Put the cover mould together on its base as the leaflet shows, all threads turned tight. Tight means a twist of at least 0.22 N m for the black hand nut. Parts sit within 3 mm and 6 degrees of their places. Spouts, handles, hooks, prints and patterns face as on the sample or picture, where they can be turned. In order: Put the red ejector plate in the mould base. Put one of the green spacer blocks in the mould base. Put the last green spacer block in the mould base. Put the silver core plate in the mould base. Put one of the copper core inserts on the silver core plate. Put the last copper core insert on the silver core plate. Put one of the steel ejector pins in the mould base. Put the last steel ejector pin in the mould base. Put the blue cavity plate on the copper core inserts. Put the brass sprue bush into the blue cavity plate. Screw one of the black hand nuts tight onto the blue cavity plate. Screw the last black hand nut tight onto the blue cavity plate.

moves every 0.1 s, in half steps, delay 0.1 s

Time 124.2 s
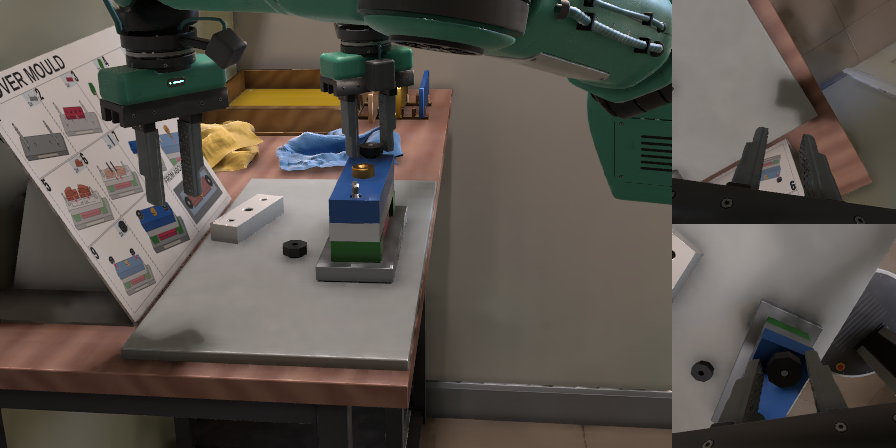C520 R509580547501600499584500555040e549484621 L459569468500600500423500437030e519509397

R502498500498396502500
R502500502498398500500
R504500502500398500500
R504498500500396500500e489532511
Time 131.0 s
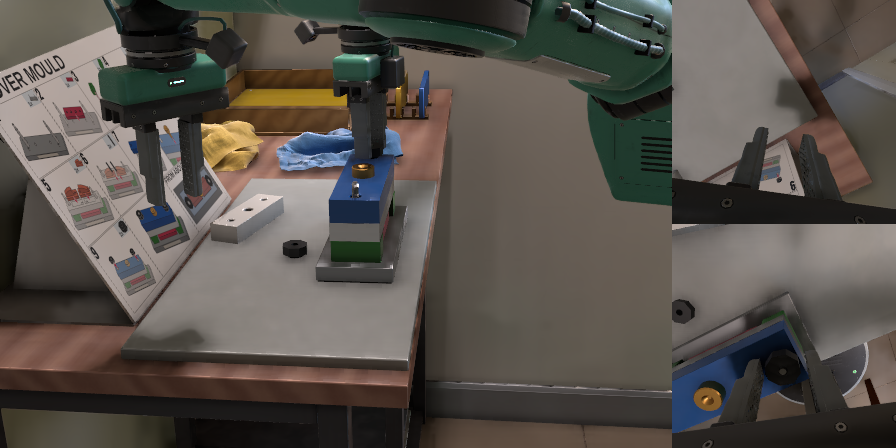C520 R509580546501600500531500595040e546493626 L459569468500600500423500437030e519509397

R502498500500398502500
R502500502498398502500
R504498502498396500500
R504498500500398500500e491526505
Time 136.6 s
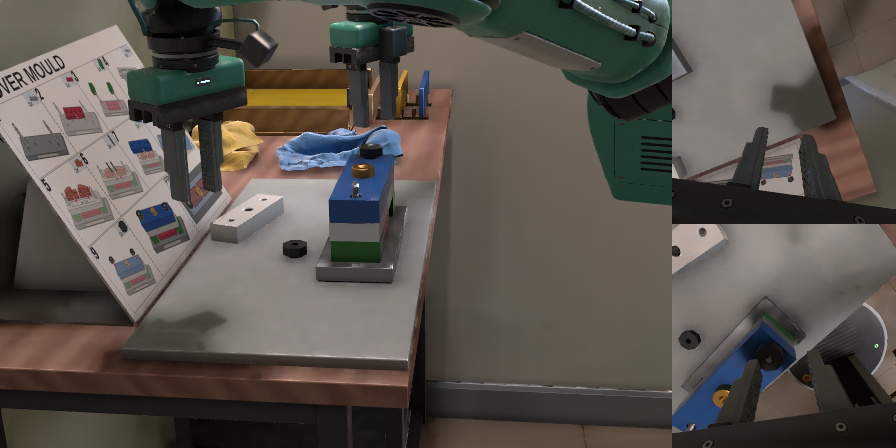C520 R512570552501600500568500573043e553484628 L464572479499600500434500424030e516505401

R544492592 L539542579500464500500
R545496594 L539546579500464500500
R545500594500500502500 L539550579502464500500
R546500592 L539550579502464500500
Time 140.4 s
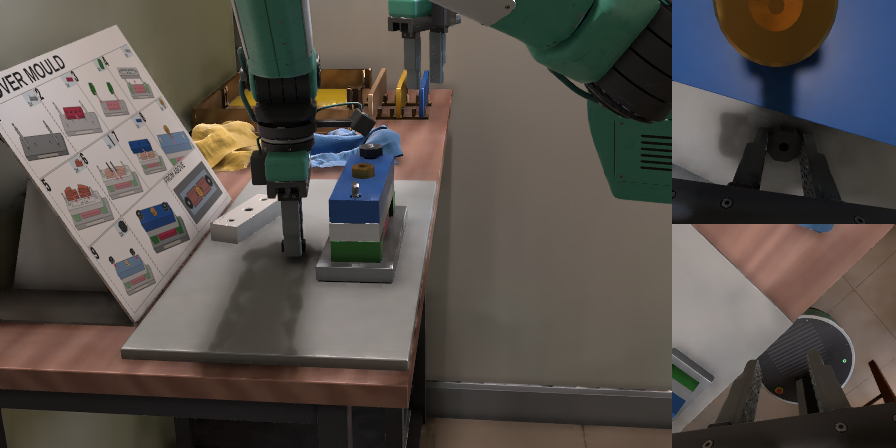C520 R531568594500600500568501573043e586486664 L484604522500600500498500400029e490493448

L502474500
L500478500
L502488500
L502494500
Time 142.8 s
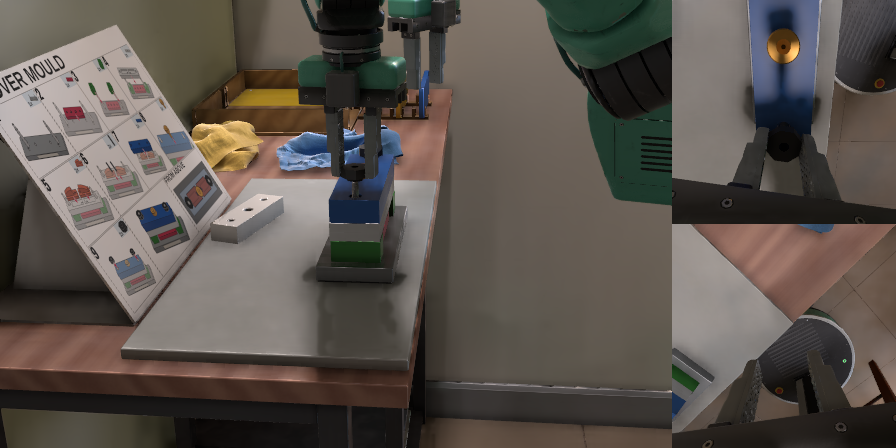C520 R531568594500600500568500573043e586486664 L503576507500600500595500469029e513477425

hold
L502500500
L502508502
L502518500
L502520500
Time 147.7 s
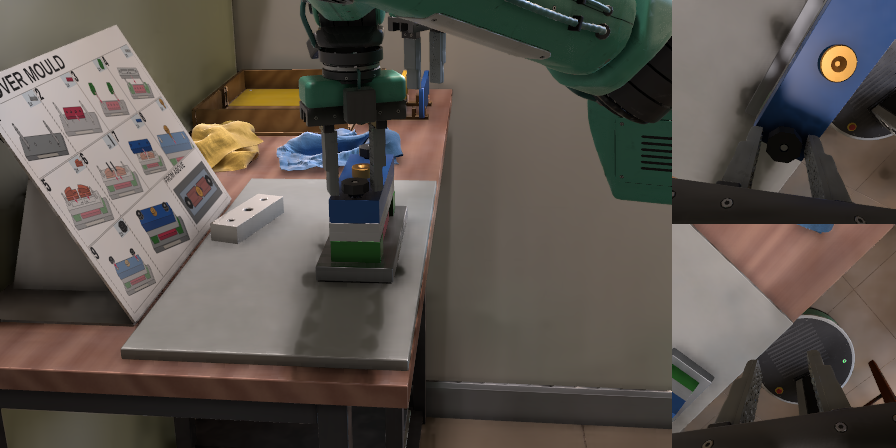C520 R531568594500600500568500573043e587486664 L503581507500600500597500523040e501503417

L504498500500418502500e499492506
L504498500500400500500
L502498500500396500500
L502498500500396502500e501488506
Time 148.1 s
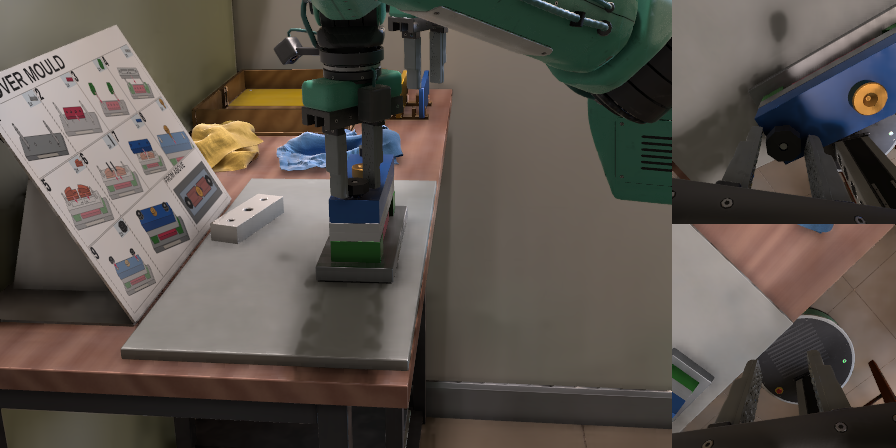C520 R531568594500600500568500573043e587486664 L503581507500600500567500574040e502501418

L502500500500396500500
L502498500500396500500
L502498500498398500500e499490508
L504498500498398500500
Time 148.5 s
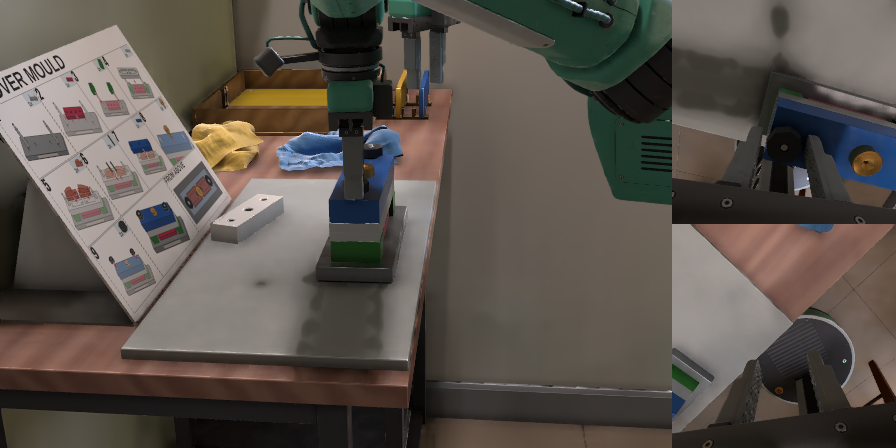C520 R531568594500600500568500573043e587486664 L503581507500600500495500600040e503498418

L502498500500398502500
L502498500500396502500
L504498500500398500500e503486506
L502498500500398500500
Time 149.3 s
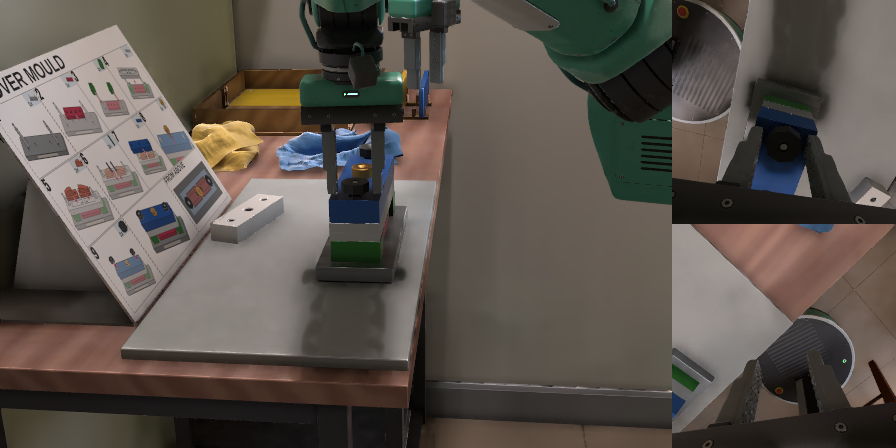C520 R531568594500600500568500573043e587486664 L503581507500600500400500495040e505491421

L502498500500396502500
L502498500500398502500
L502498500500398500500
L502498500500396500500e507480513
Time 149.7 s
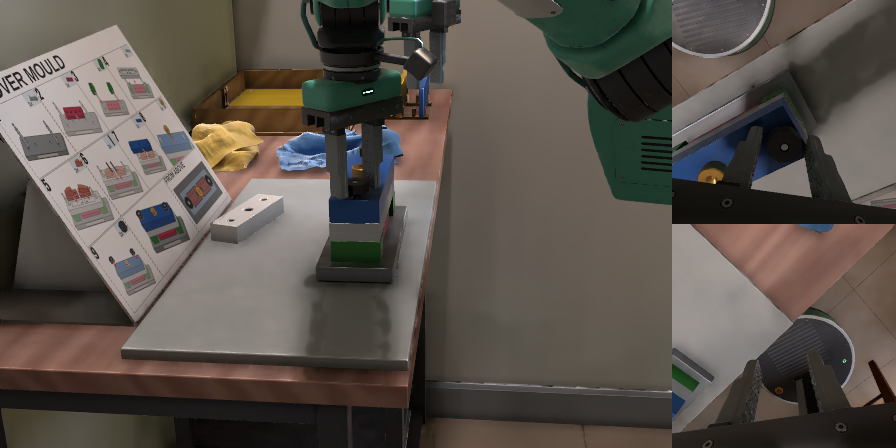C520 R531568594500600500568500573043e587486664 L503581507500600500433500426040e507486423

L502498500500396500500
L502500498500398500500
L502498500500398502500
L502498500500398502500e506478517
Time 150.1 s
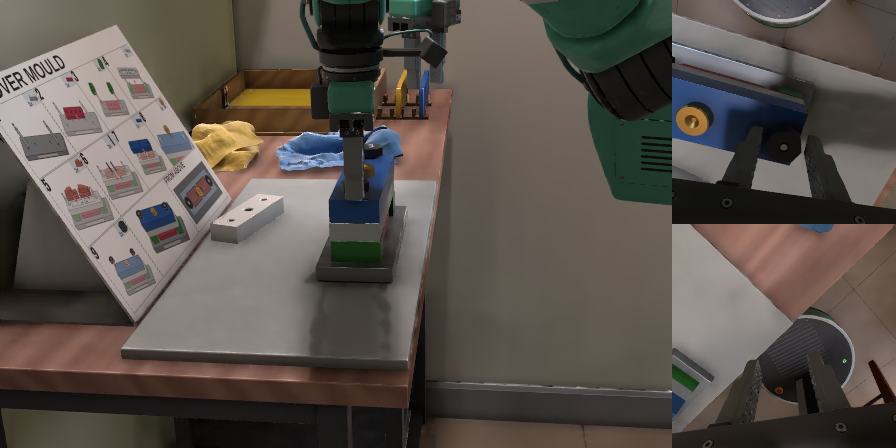C520 R531568594500600500568500573043e587486664 L503581507500600500506500400040e509481426

L502498500500398500500e498500504
L502498500500396500500e499496506
L502498498500404502500
L502498500500440502500
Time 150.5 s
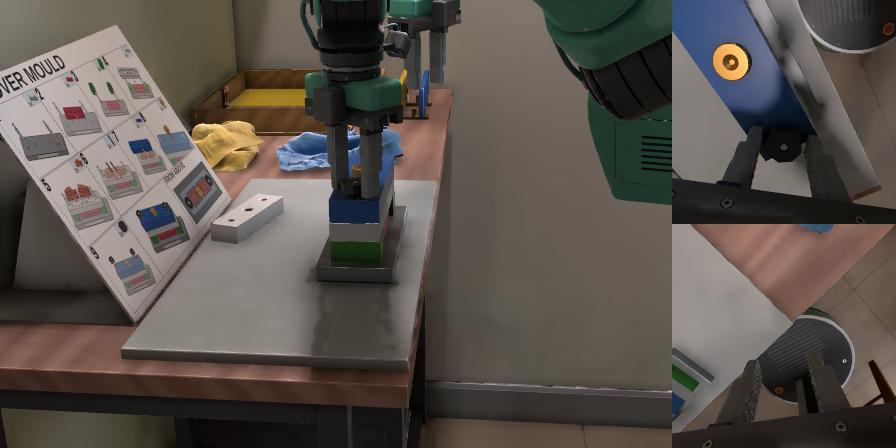C520 R531568594500600500568500573043e587486664 L503581507500600500574500433040e510477428

L504498500500480500500
hold
L500500500500500500460
hold
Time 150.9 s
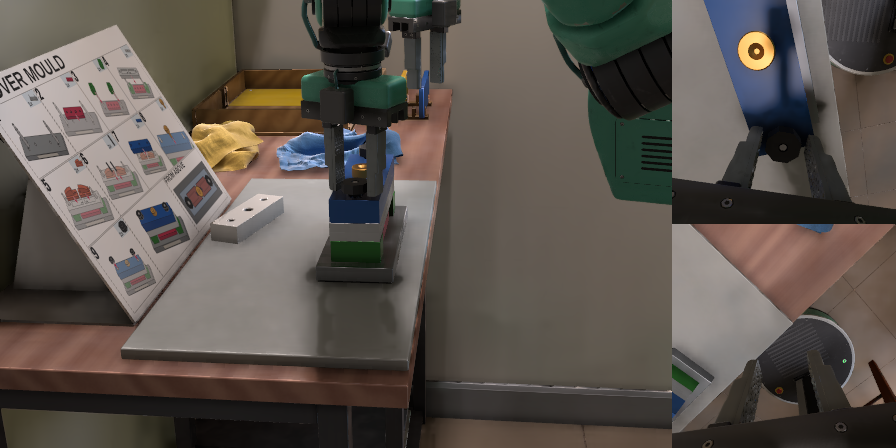C520 R531568594500600500568501573043e587486664 L503581507500600500585500447040e512475429

L502498500
hold
L502498500500508500500
L502498500500546500500
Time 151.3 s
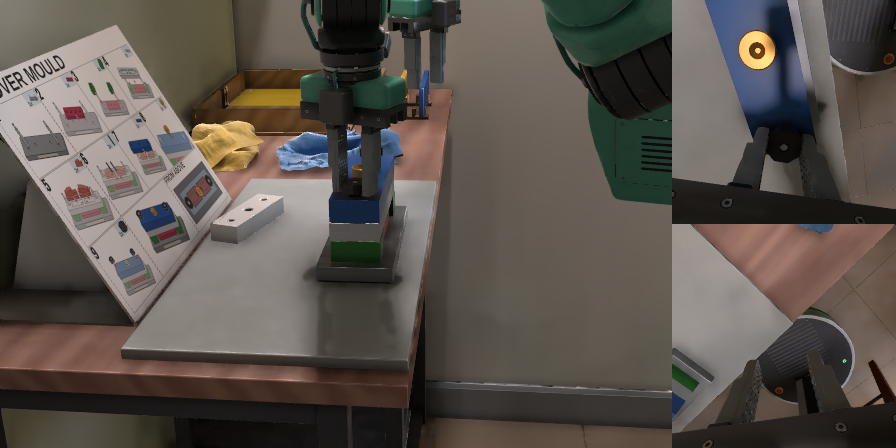C520 R531568594500600500568500573043e587486664 L503581507500600500584500446029e512475430

L502498500500584500500
L502498500500602500500
L502498500500604500500e482538480
L502498500500606498500
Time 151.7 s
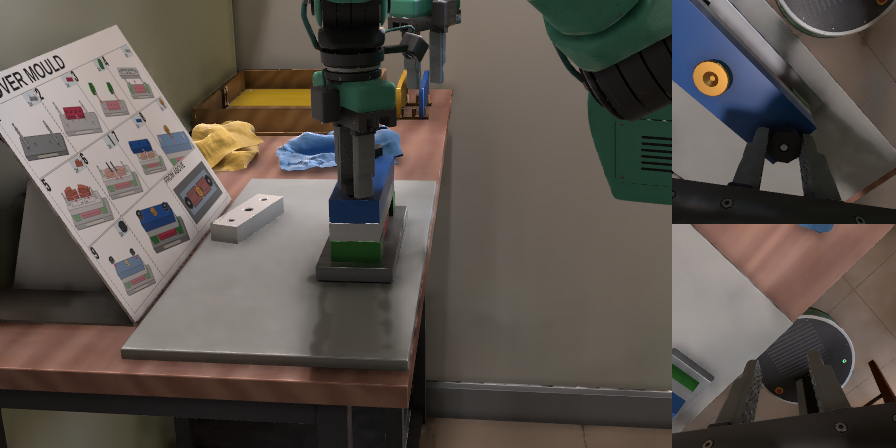C520 R531568594500600500568501573043e587486664 L503581507499600500537500407029e509479427

L502496500500606498500
L502496500500606498500
L502496500500604498500
L502496500500606498500
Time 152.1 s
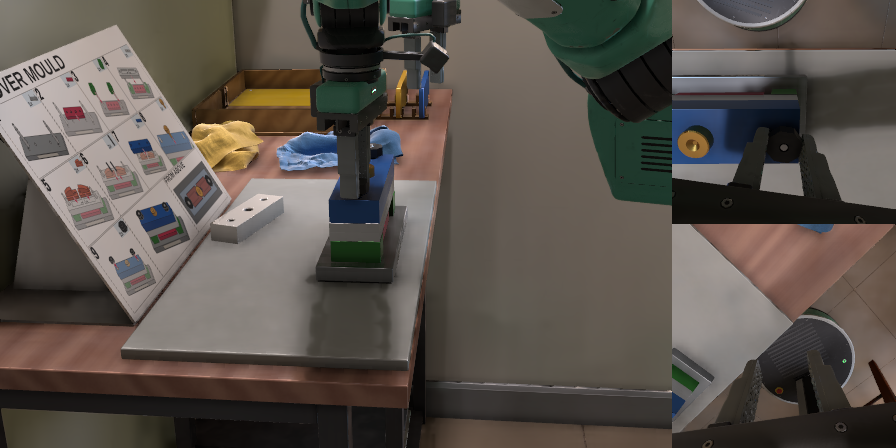C520 R531568594500600500568501573043e587486664 L503581507500600500458500409029e507486423

L502496500500604498500e487526490
L504496500500604498500
L504496500500604498500
L504496500500606498500e491522495
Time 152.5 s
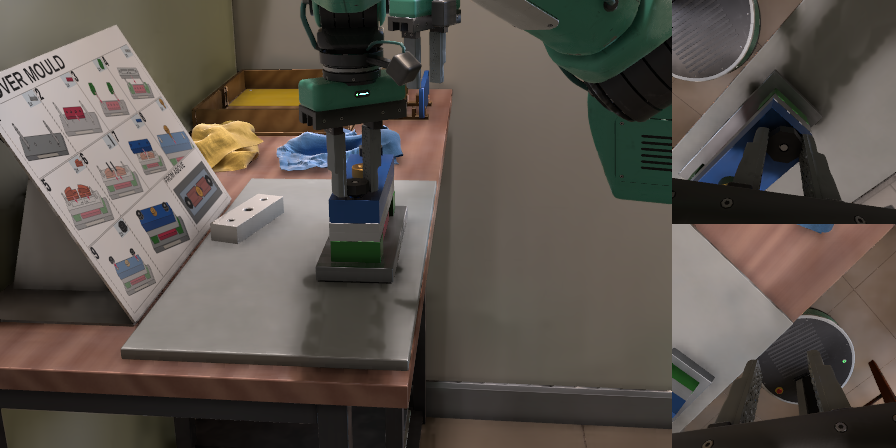C520 R531568594500600500568500573043e587486664 L503581507500600500406500466029e505491421

L504496500500606498500
L502496500500606498500
L502496500500606498500e494516497
L502496500500606498500
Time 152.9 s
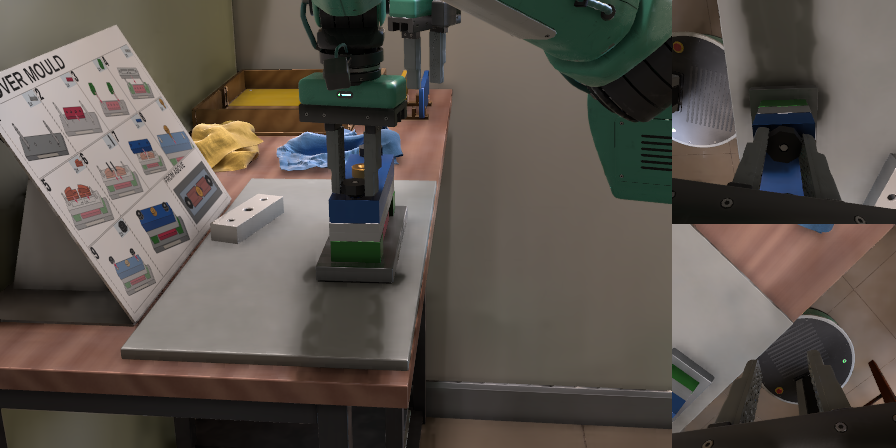C520 R531568594500600500568500573043e587486664 L503581507500600500410500544029e503495419

L502496500498606498500e490520499
L502496500498606498500
L502496500498606498500
L502496500498606498500
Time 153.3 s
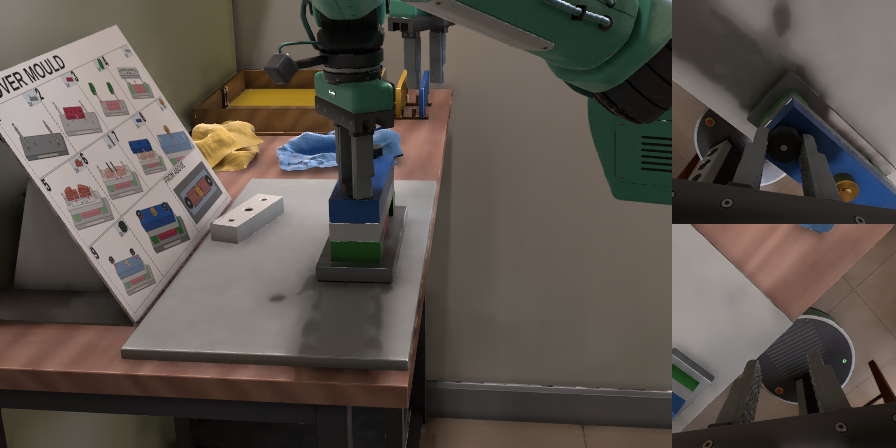C520 R531568594500600500568500573043e587486664 L503582507500600500469500595029e502499418

L502496500498606498500e492514499
L502496500498604500500
L502496500498604500500
L502496500498604500500e494510501
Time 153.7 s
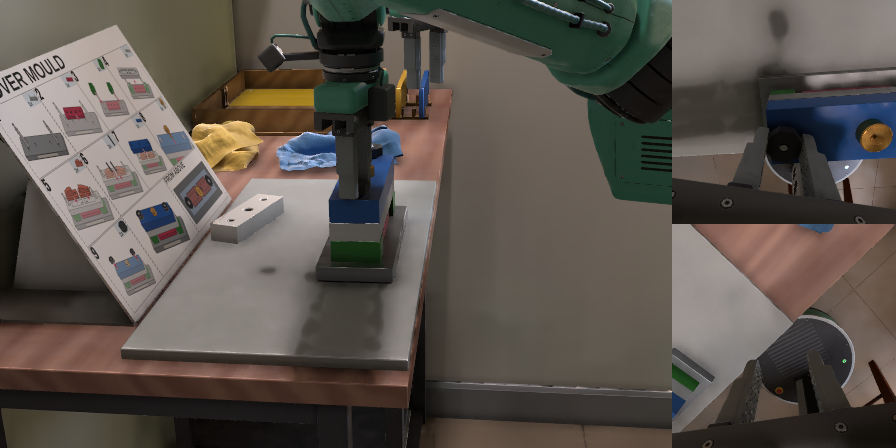C520 R531568594500600500568500573043e587486664 L503582507500600500547500588029e501502418

L502496500498604500500
L502494500498604500500
L502494500498600500500e494510501
L502494500498562500500
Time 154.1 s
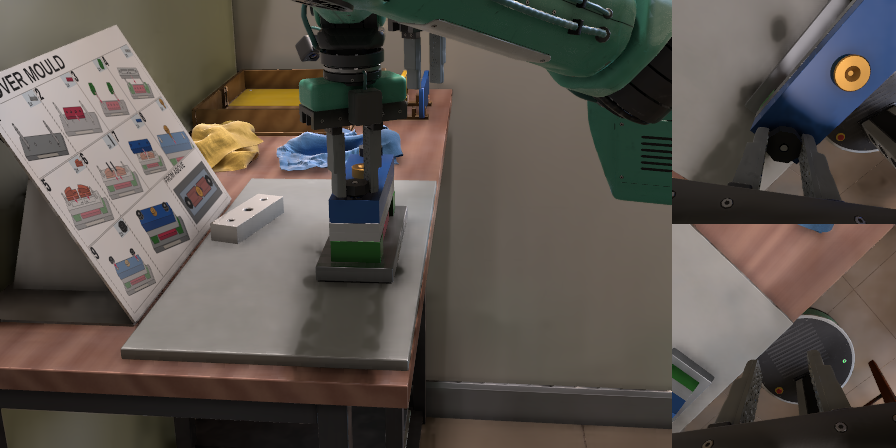C520 R531568594500600500568500573043e587486664 L503582507499600500596501529029e501504417

hold
hold
L502494500500500500500
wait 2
L502494500498500500511
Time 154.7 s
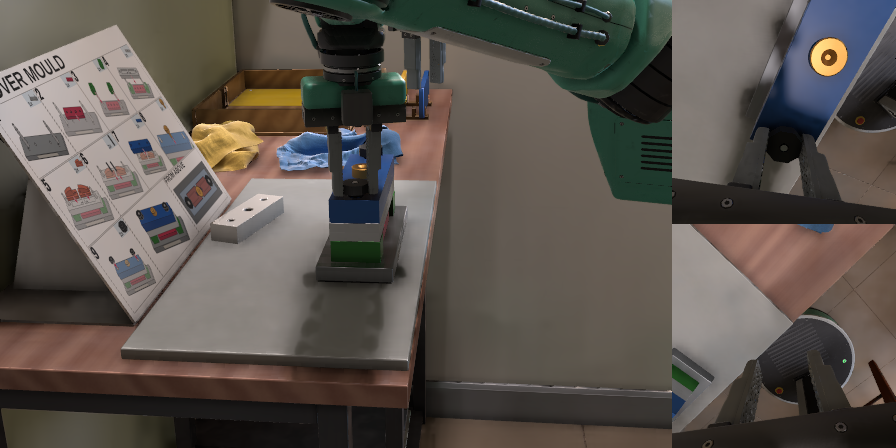C520 R531568594500600500568500573043e587486664 L503582507500600500599500511029e501506416

hold
L504496500500500500500
L504500500
L502500500500492500500
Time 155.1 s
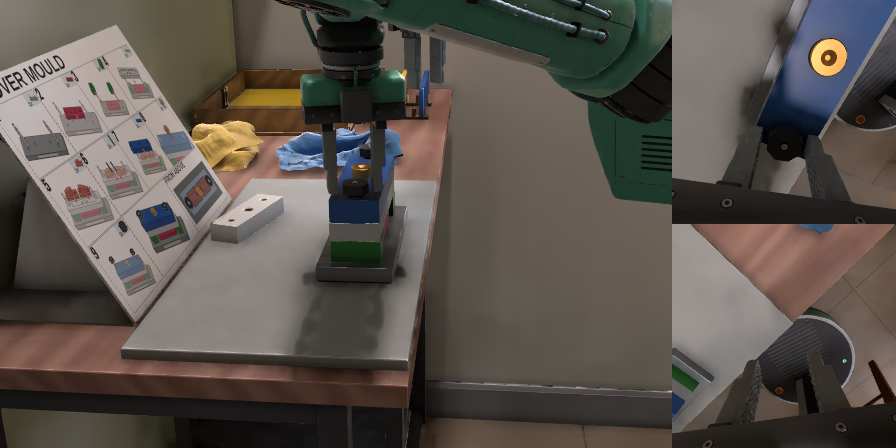C520 R531568594500600500568501573043e587486664 L503581507499600500599501511040e500505417

L502500500500456500500
L502498500500418500500
L504498500500400500500e502490504
L504498500500396500500
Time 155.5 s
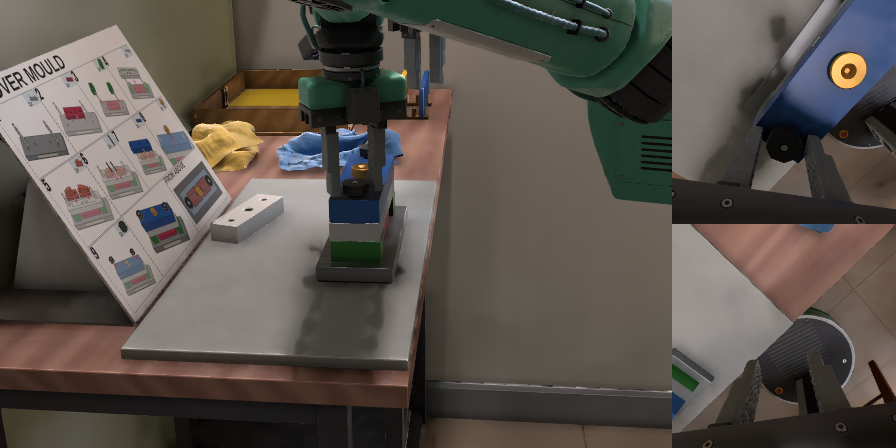C520 R531568594500600500568500573043e587486664 L503581507500600500591500542040e501504417

L502498500500398502500e499492506
L502498500498398502500
L502498498498396500500
L502498500500398500500e504490504
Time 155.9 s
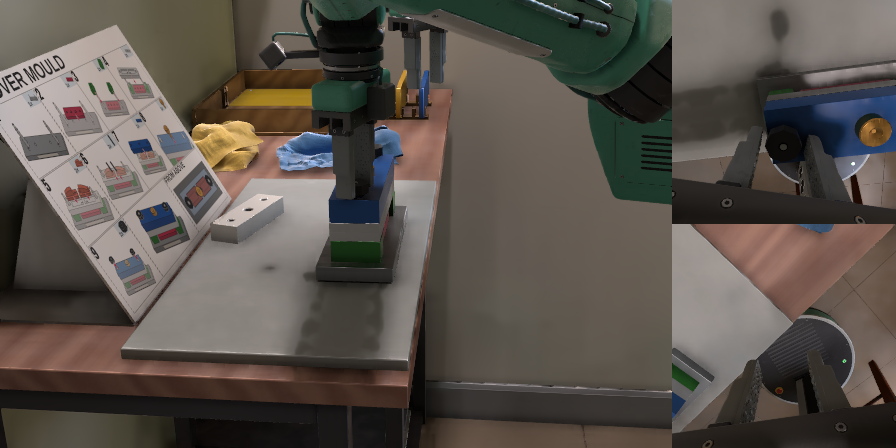C520 R531568594500600500568500573043e587486664 L503581507500600499534500594040e501501418

L504498500500398502500
L504498500500398502500e502488504
L502498500500398500500
L502498500500396500500
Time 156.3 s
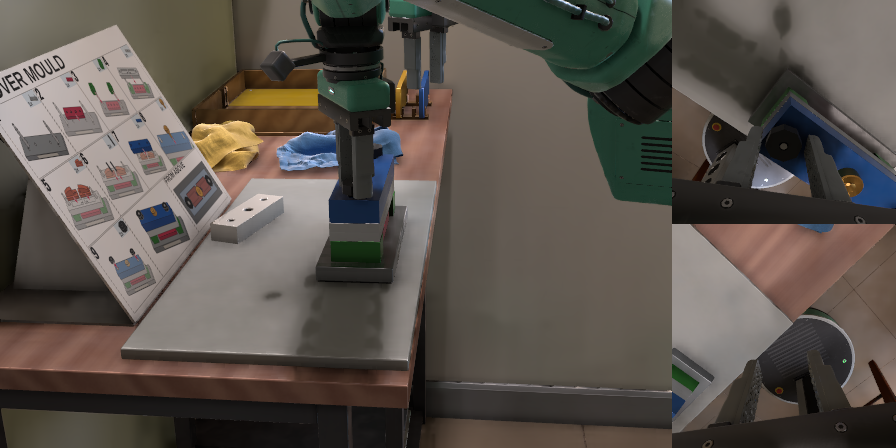C520 R531568594500600500568501573043e587486664 L503581507500600500458500591040e502499418

L502498500500398500500e503486506
L502498500500398500500
L502498500500398502500e501488506
L502498500498396502500
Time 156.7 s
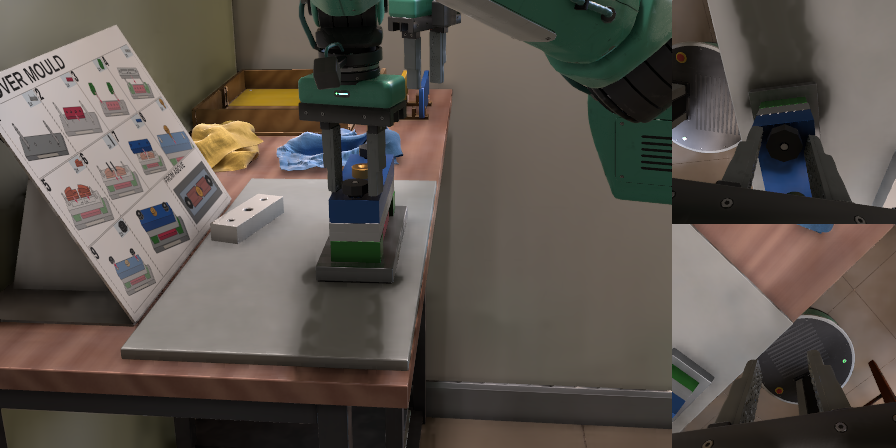C520 R531568594500600500568500573043e587486664 L503581507501600500406501535040e504495419

L502498500500396500500
L502498500500396500500e505484507
L504498500500396500500
L502498500500398500500
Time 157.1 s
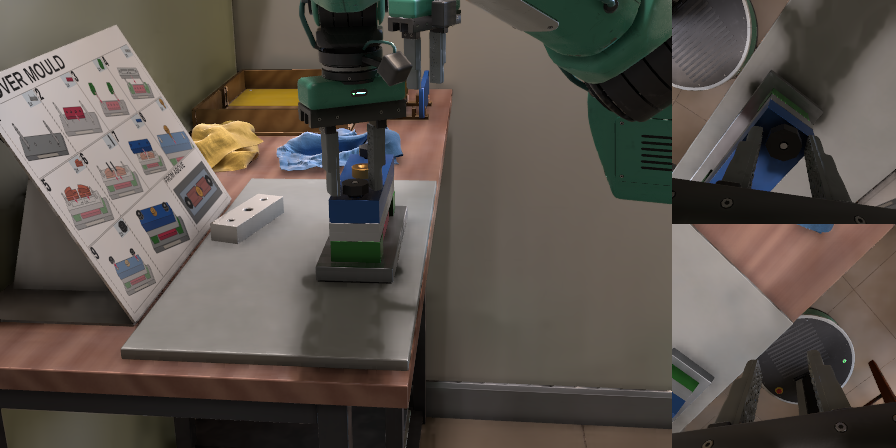C520 R531569594500600500568500573043e586486664 L503581507500600501409500458040e505492420

L502498500500398500500e507480511
L502498500500396500500
L502498500500396502500e507478513
L502498500498404502500
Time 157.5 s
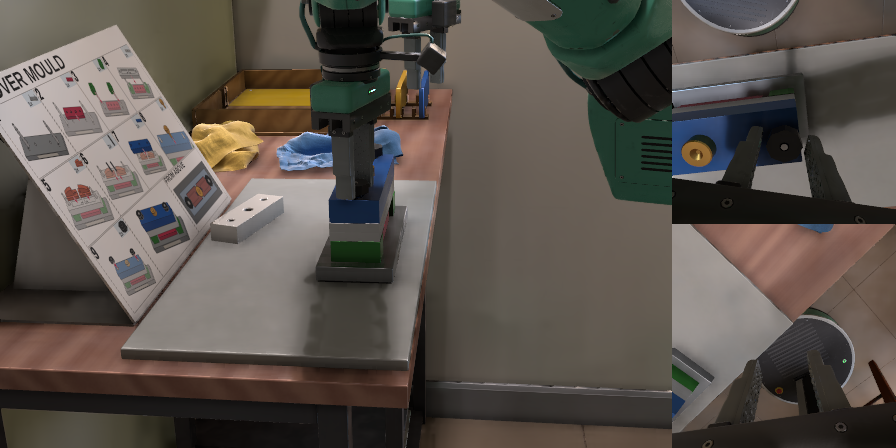C520 R531568594500600500568500573043e587486664 L503581507500600501466501406040e507487422

L504498500500442500500
L502498500500480500500
hold
L502498498500500500460
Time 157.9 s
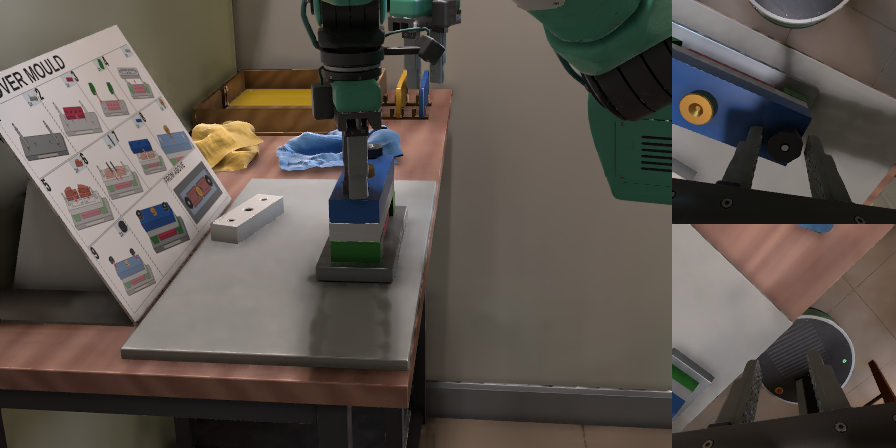C520 R531568594500600500568501573043e587486664 L503581507500600500511500401040e508483424

hold
hold
hold
L502498500500508500500
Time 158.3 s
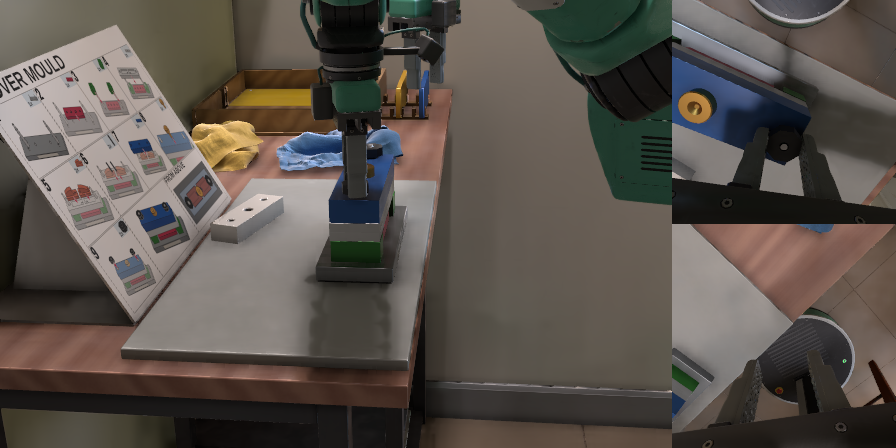C520 R531568594500600500568500573043e587486664 L503581507500600500511500401029e508483424

L502498500500544500500
L502498500500584500500
L502498500500600500500e485530488
L502498500500602500500
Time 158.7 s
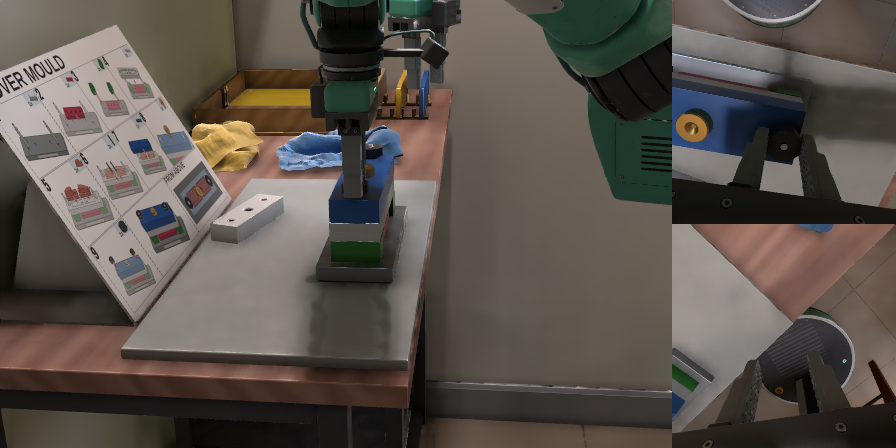C520 R531568594500600500568501573043e587486664 L503581507500600500478500402029e507485423

L502498500500604498500
L502498500500602498500
L504498500500602498500
L504498500500604498500e491524493
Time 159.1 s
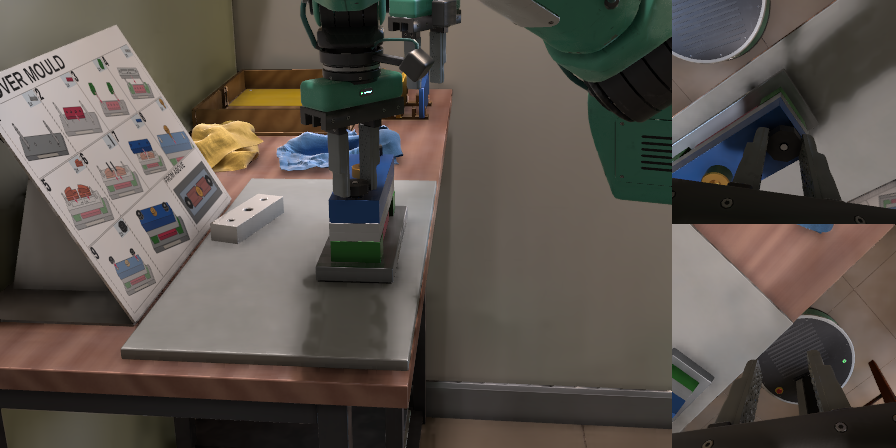C520 R531568594500600500568501573043e587486664 L503581507500600500416500446029e505490421

L504498500500604498500
L504498500500602498500
L504498500500602498500
L504498500500604498500e490520497
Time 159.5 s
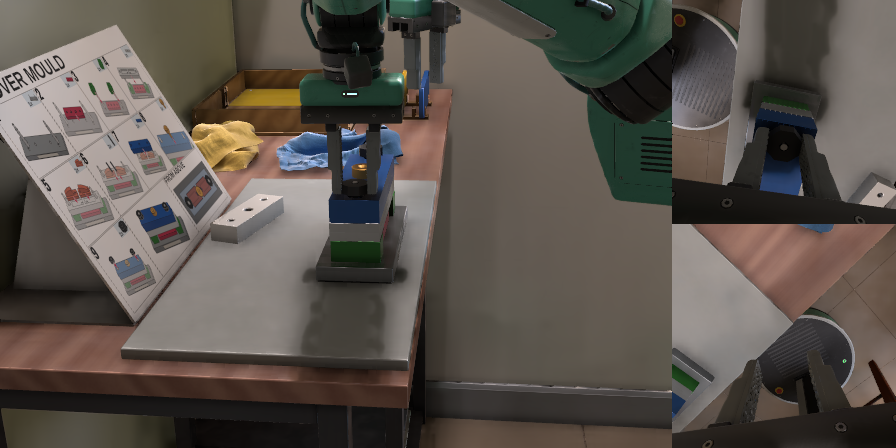C520 R531568594500600500568500573043e587486664 L503581507500600500402500521029e504495420

L502498500500604498500
L502498500498604498500
L502498500498602498500e492516499
L502498500498602498500
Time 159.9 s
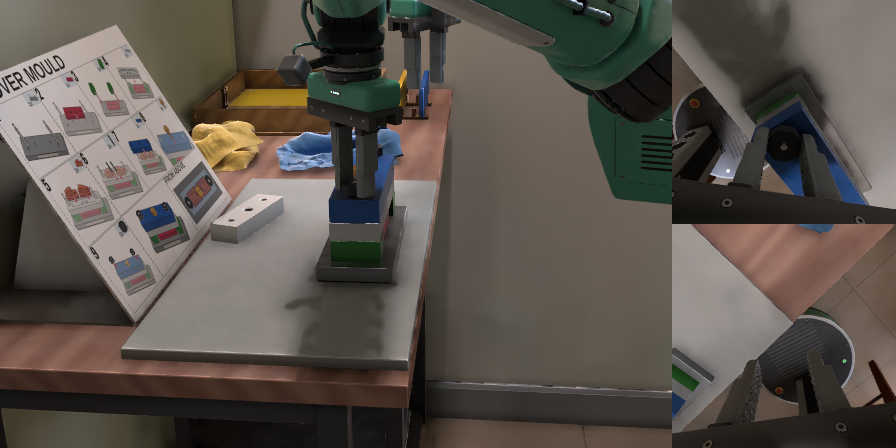C520 R531568594500600500568500573043e587486664 L503581507499600500446500584029e503498418

L502496500498604498500
L502496500498604498500e492512501
L502496500498602498500
L502496500498604500500
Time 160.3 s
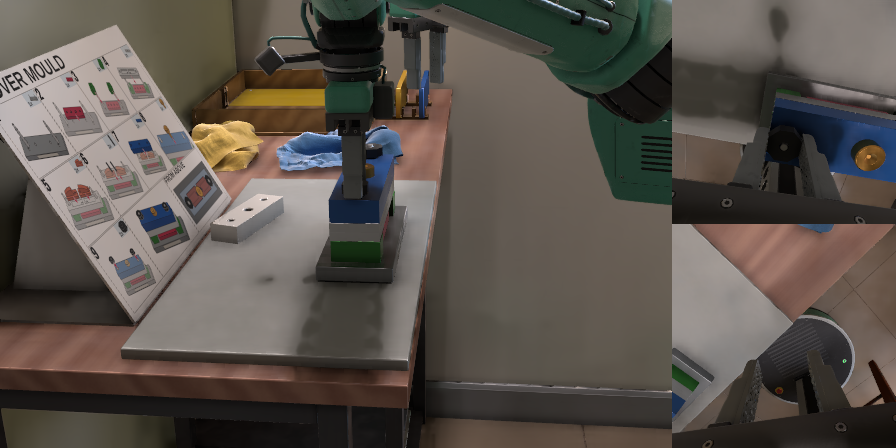C520 R531568594500600500568501573043e587486664 L503581507500600500522500598029e502501417

L502496500498602500500e494512501
L502496500498602500500
L502496500498604500500
L502496500500596500500
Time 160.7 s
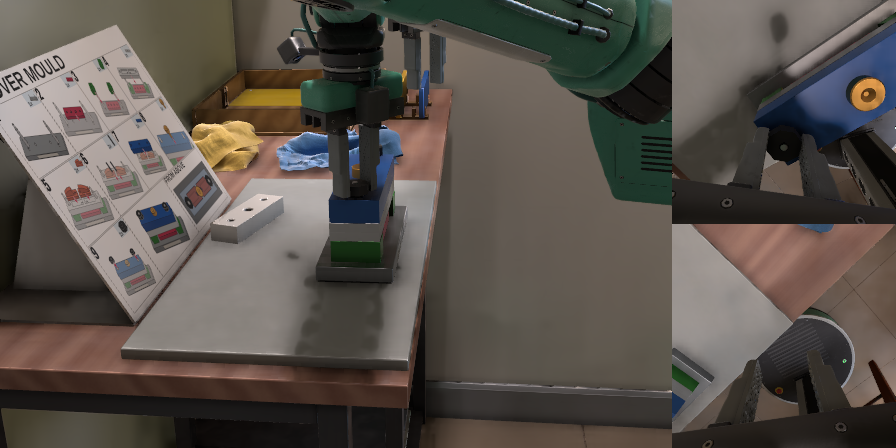C520 R531568594500600500568500573043e587486664 L503581507500600500584500554029e501504417

L502496500500560500500
Le496506502
hold
hold
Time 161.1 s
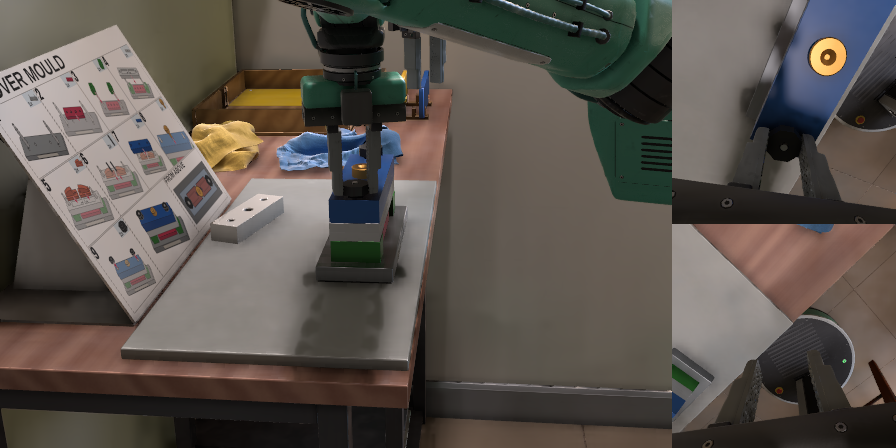C520 R531568594500600500568501573043e587486664 L503581507500600500599500510029e501505417

L502496500500500500511
hold
hold
hold
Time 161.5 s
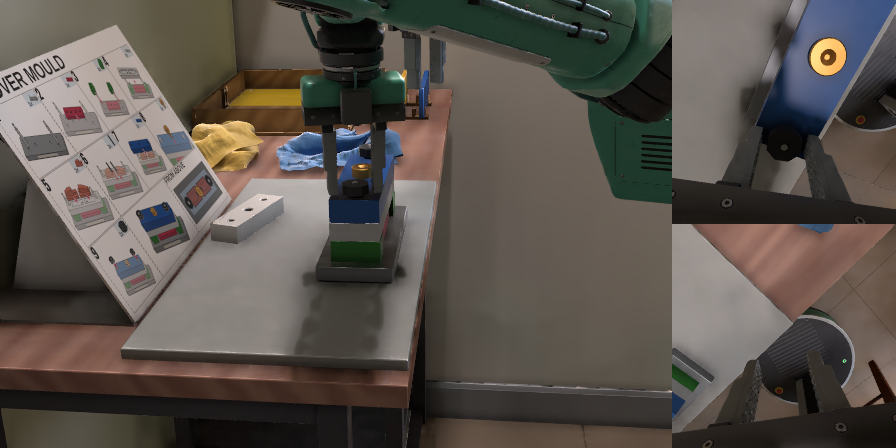C520 R531568594500600500568500573043e586486664 L503581507500600500599500510040e501505416

L504498500498494500500
L504498500498456500500
L502498500500416502500e500496504
L502498500500400502500
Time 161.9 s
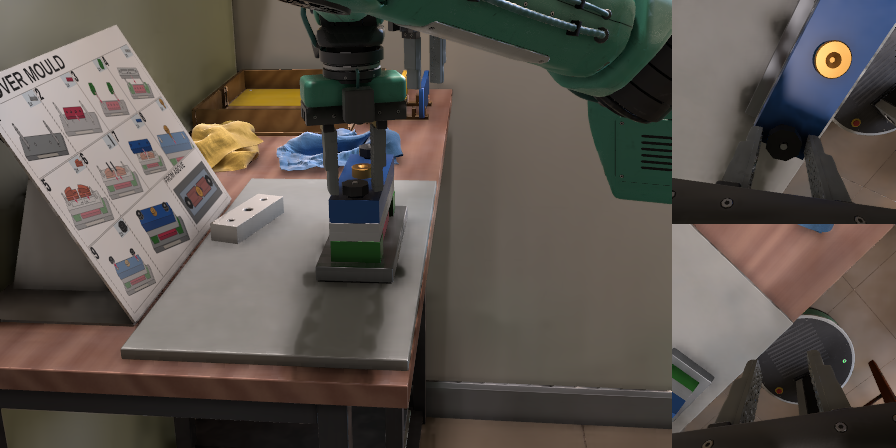C520 R531568594500600500568500573043e586486664 L503581507500600499597500524040e500504417

L502500498500398500500
L502498500500398500500
L504498502500398502500e500490504
L504498500500396502500
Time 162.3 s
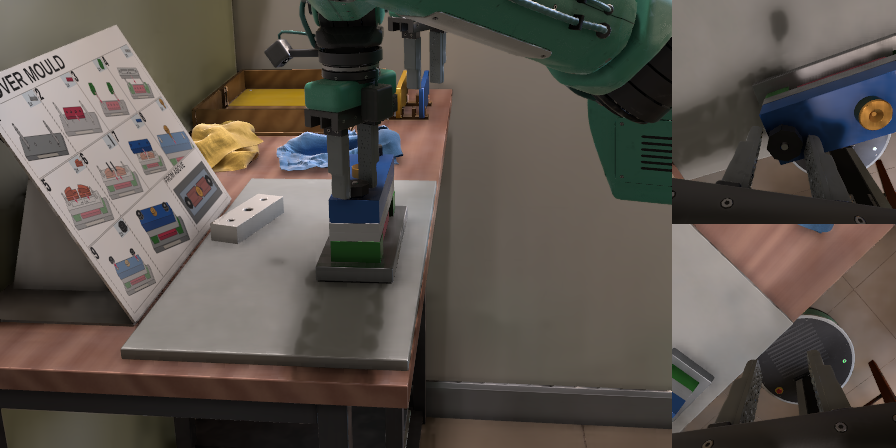C520 R531568594500600500568500573043e587486664 L503581507500600500553500585040e501502418

L502498500500396500500
L502498500500398500500e501488506
L502498500500398500500
L502498500500396500500e503488506
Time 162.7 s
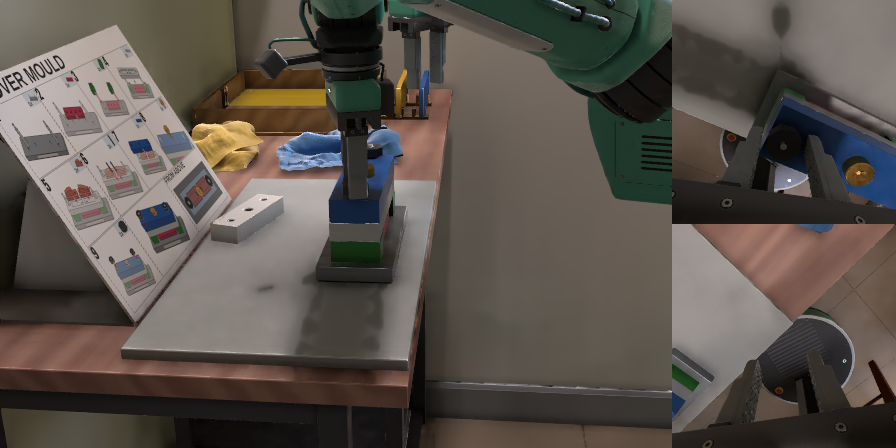C520 R531568594500600500568500573043e587486664 L503581507501600500478500597040e502500418

L502498500498396500500
L504498500498396502500e501488508
L504498500500398502500
L502498500500398500500
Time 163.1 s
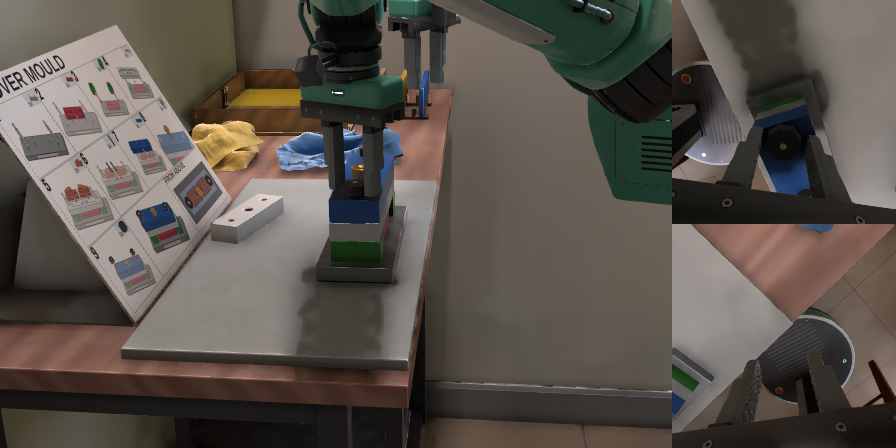C520 R531568594500600500568500573043e587486664 L503581507501600500415501553040e503497419

L502498500500396500500
L502498500500396500500e503484508
L502498500500398500500
L502500500500398502500e503484510
